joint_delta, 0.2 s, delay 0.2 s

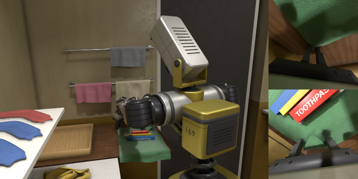R joints 75 16 -86 68 77 -85 97, 522 -73 19, 0 0 -100, 71 70 0, 71. L joints 74 -10 -67 14 45 -69 55, 662 92 15, 30 16 -94, -46 89 0, 18. Torso joints 411. Base. Camera -528 501 571, 89 -41 -23, -42 -91 -3

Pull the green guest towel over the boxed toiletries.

R500499500497500500498500 L500494501485501508495491 B500500500
